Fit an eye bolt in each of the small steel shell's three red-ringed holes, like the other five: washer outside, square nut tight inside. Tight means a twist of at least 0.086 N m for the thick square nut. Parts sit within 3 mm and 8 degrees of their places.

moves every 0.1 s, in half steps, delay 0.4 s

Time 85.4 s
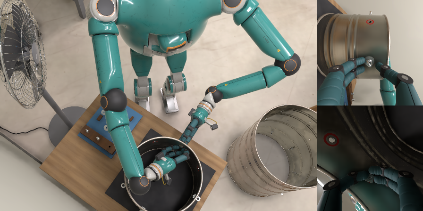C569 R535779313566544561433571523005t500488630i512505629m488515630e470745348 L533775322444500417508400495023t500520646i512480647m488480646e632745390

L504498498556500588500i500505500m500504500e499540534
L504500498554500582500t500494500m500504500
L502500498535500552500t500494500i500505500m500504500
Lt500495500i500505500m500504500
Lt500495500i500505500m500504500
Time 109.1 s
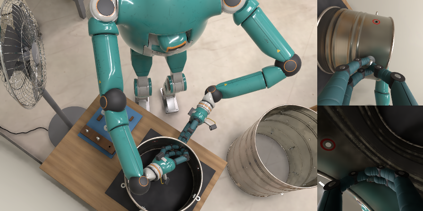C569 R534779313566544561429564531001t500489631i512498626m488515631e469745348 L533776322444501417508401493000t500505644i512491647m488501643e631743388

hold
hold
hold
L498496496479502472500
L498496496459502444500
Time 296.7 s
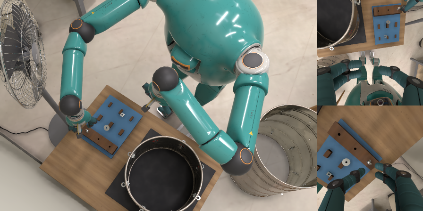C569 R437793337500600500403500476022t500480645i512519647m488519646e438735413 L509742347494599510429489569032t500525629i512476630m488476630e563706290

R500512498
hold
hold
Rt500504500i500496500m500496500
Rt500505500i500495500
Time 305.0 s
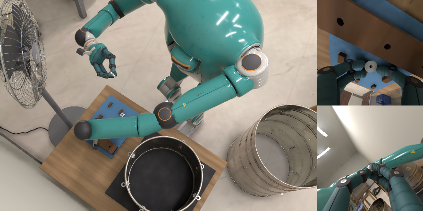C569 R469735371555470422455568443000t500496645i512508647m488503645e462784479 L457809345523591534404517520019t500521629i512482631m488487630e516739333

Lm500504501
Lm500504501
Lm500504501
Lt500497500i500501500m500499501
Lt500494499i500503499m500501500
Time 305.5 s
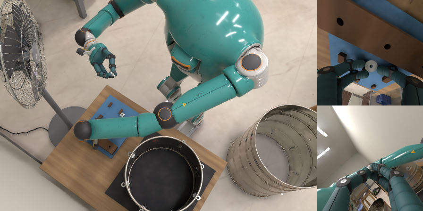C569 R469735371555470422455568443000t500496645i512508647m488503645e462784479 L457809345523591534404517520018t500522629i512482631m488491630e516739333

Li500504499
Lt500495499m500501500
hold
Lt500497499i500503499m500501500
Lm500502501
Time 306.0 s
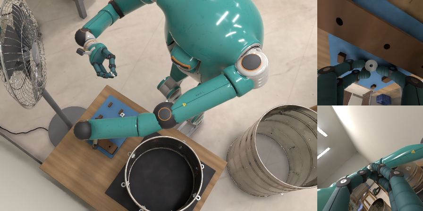C569 R469735371555470422455568443000t500496645i512508647m488503645e462784479 L457809345523591534404517520015t500520629i512483631m488494629e516739333

hold
Lt500498500i500502500m500502501
Lt500499500i500500501m500499501
Lt500505501i500495501m500491502
Lt500510502i500490501m500484502
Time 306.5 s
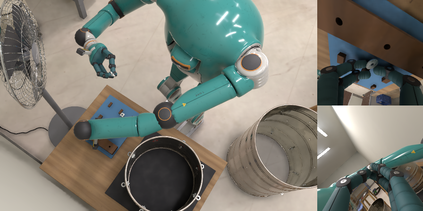C569 R469735371555470422455568443000t500496645i512508647m488503645e462784479 L457809345523591534404517520007t500515628i512487630m488495628e516739333

Lt500511503i500489501m500486502
Lt500508502i500492500m500484502
Lt500507502m500486501
Lt500507503m500493501
Lt500507502m500498500
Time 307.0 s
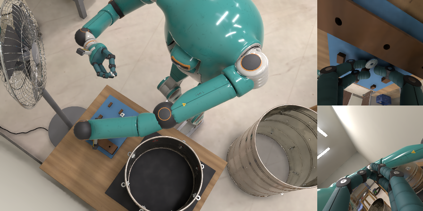C569 R469735371555470422455568443000t500496645i512508647m488503645e462784479 L457809345523591534404517520017t500519629i512482631m488488629e516739333

hold
Lt500506501
Lt500505502m500501500
Lt500505502
L500502500
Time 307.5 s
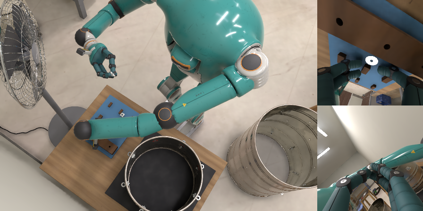C569 R469735371555470422455568443000t500496645i512508647m488503645e462784479 L457809345523591534403517520032t500524629i512476630m488474631e516739333

Lt500504503
L500502500
L500502500
L500496500500502500500t500503503
L500484500498504502500
L500478498491512507500t500501502
L500482496487520515500t500498499
L501488494482526518500t500496498
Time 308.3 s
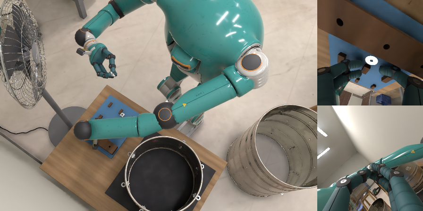C569 R469735371555470422455568443000t500496645i512508647m488503645e462784479 L457809345523591534404516521035t500528630i512476630m488475630e516739332

L499494494480528520500
L499494494482528520500
L499492494482528520500
L501492494482526518500
L501494494484522517500
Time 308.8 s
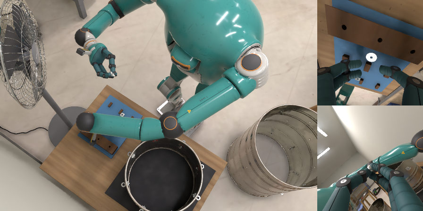C569 R469735371555470422455568443000t500496645i512508647m488503645e462784479 L457805343515597518407507537033t500526630i512476630m488475630e521736322

L500498496491514511500
L500500498495506506500
hold
L500500500
hold
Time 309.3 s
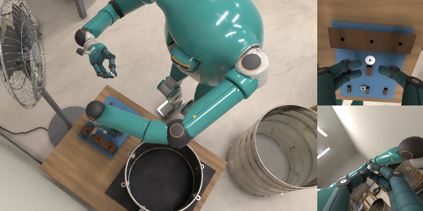C569 R469735371555470422455568443000t500496645i512508647m488503645e462784479 L457803341501600502416500555032t500525630i512476630m488475630e526733315

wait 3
L500514498500510500500
L500526498500520498500
L500530498500516498500
L500526500500508500500
L500522500
L500516500
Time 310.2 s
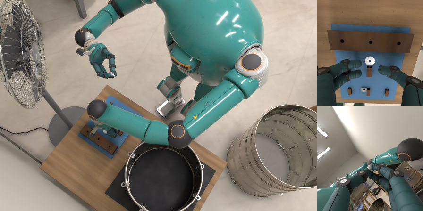C569 R469735371555470422455568443000t500496645i512508647m488503645e462784479 L457805341500600501420500559032t500525630i512476630m488475630e526734316

L500508500
hold
Lt500497500i500504500m500504500
Lt500496500m500505500
Li500504500
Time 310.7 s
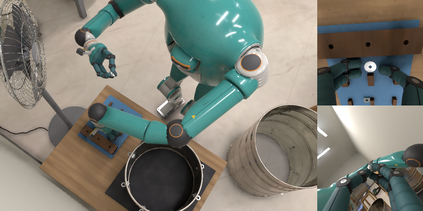C569 R469735371555470422455568443000t500496645i512508647m488503645e462784479 L456811341501600502423500564032t500525630i512476630m488475630e525736317

Lt500497500i500504500m500504500
L502504498i500504501m500504501
Lt500498501i500504501m500504501
Lt500497501i500504501m500504501
Lt500496500i500505500m500505500
Lt500496500i500505500m500505500
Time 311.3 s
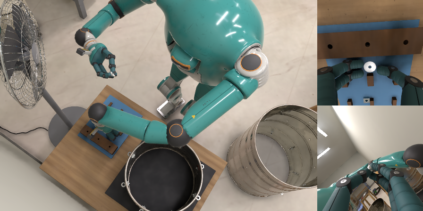C569 R469735371555470422455568443000t500496645i512508647m488503645e462784479 L456811341501600502423499564024t500522629i512480630m488480630e525737317

Lt500501500i500501500m500505500
Lt500499499m500501499
Lt500497498i500502498m500502498
L500506500i500502499
Lt500496499i500503499m500503499
hold
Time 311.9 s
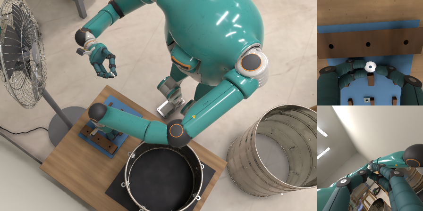C569 R469735371555470422455568443000t500496645i512508647m488503645e462784479 L457811341501600502423500564017t500520629i512484631m488486631e526736317

hold
L500502500
L500498500
L500490500
L500484500
L500482500
L500482500
L500476500
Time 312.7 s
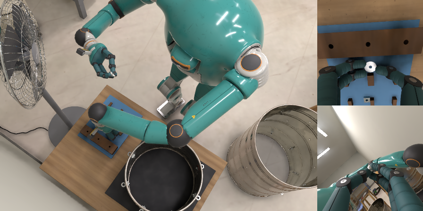C569 R469735371555470422455568443000t500496645i512508647m488503645e462784479 L456810341501600502423500564017t500519630i512484631m488486631e525736317

L500472500
L500474500
L500480500
L500488500
L500494500
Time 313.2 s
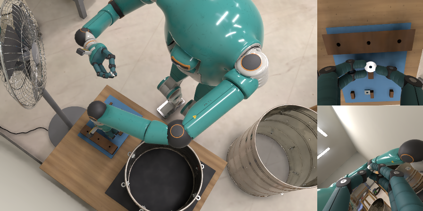C569 R469735371555470422455568443000t500496645i512508647m488503645e462784479 L457805341501600501423500564017t500519630i512484631m488486631e526734316

hold
hold
hold
hold
hold
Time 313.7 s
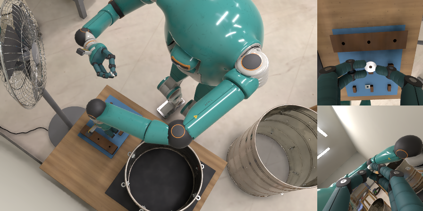C569 R469735371555470422455568443000t500496645i512508647m488503645e462784479 L457801341501600501423500564017t500519630i512484631m488486631e526731315

L506486503506500505500
L511468507511498511500
L519448512518498518500
L525434516524498522500
L526422519530496527500
L530414521531494529500
L532410521533494529500
L532408523533496529500
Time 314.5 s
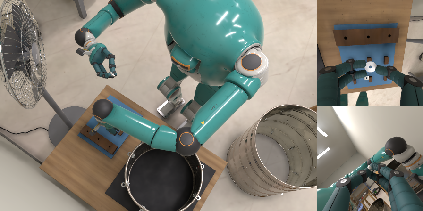C569 R469735371555470422455568443000t500496645i512508647m488503645e462784479 L459792343491599511423486563017t500519630i512484631m488486631e531730308

L530412521533496529500
L530412521533496531500
L530410521533496531500
L530412523533496529500
L530412523533496529500
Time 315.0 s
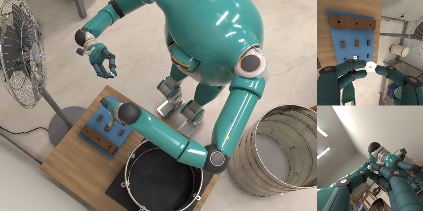C569 R469735371555470422455568443000t500496645i512508647m488503645e462784479 L468766350462583540431446547017t500519630i512484631m488486631e556728292

L530414523533496531500
L526422521529496529500
L522434518526498525500
L517450514520498518500
L511468509513498511500
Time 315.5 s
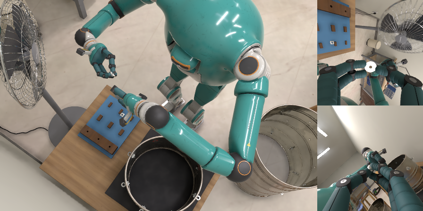C569 R469735371555470422455568443000t500496645i512508647m488503645e462784479 L475743356441557557447419526017t500519630i512484631m488486631e571731288

L506482505507500507500
L502492502
hold
hold
hold
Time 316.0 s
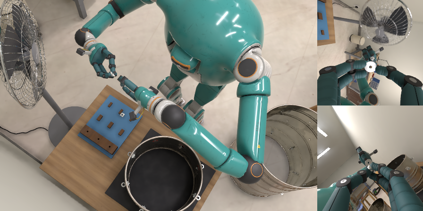C569 R469735371555470422455568443000t500496645i512508647m488503645e462784479 L480728360432535564462408509017t500519630i512484631m488486631e581735288

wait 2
L489504507502504500500
L481508514504510498500
L474512522506512499500
L472512523506512499500
L478512522504510498500t500496498i500503500
L485508515
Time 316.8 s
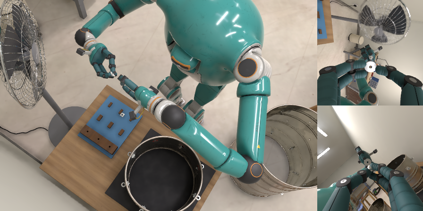C569 R469735371555470422455568443000t500496645i512508647m488503645e462784479 L479728360432534566462408508017t500519630i512484631m488486631e580736288

L491506509
L496502504t500497498i500502499m500502499
hold
hold
hold
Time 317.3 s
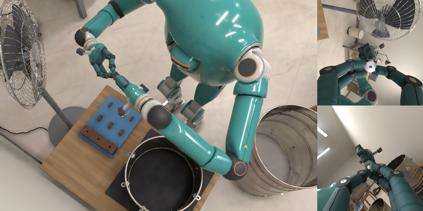C569 R469735371555470422455568443000t500496645i512508647m488503645e462784479 L473731366439532573462408508017t500519630i512484631m488486631e570741291

hold
hold
L498500502500500502500
L493500505
L493502505
L495502506
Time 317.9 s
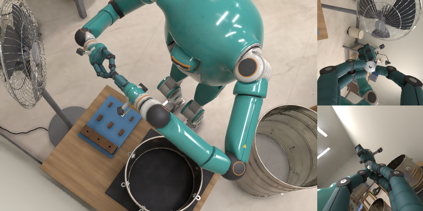C569 R469735371555470422455568443000t500496645i512508647m488503645e462784479 L473731366439532573462408508017t500519630i512484631m488486631e570741291

L498502504
hold
hold
hold
hold
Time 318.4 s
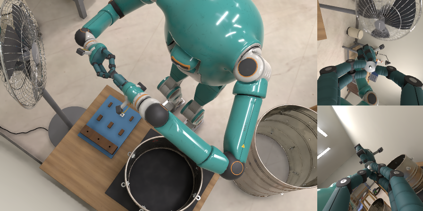C569 R469735371555470422455568443000t500496645i512508647m488503645e462784479 L471731368439531573462408508017t500519630i512484631m488486631e568741291

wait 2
L496502504t500495498i500504498m500503499
L491504507t500496498i500503498
Lt500499499i500501499m500501499
L498502502t500501500i500499500m500499500
Lt500503500i500498500m500498500
Lt500504500i500496500m500496500
Lt500509500i500490500m500489500
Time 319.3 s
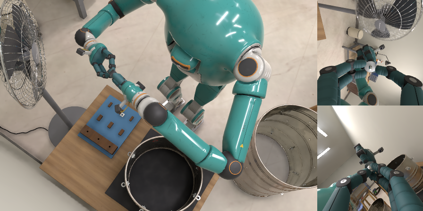C569 R469735371555470422455568443000t500496645i512508647m488503645e462784479 L470732369439531573462408508017t500519630i512484631m488486631e567741292

Lt500506500
hold
hold
Li500499499
Li500500499
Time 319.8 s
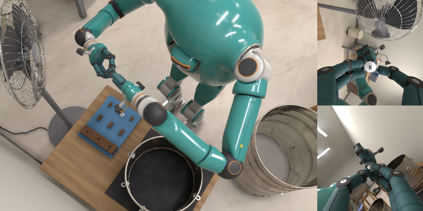C569 R469735371555470422455568443000t500496645i512508647m488503645e462784479 L470732369439531573462408508032t500526630i512476631m488477631e567741292

hold
L502500500
L509496493
L516492481
L523488472
L525486468
L523488472
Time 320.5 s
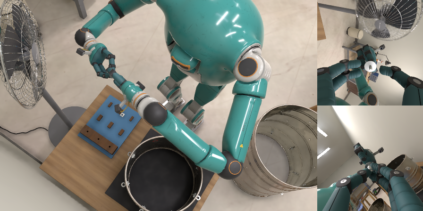C569 R469735371555470422455568443000t500496645i512508647m488503645e462784479 L471732368439531573462408508036t500527630i512474630m488474631e567741292

L518490480
L509494489
hold
L500500500
hold
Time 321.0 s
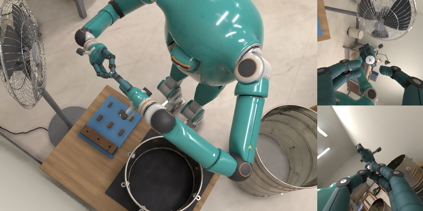C569 R469735371555470422455568443000t500496645i512508647m488503645e462784479 L476729361439531573463408508036t500527630i512474630m488474631e574740290

L500502500t500495500i500504500m500505500
R496498498500500498500 L500512500499494494500i500505500
R492498497500502496500 L500524500495490487500t500495500i500505500m500505500
R488496497501502494500 L500536500492484479500t500497500i500505500m500505500
R486494499503500492500 L498548498491478471500t500498500i500504500
R482492496503500490500 L498558500489474467500t500498500
R480492496503500490500 L496566500488472463500t500501499i500501500m500502499
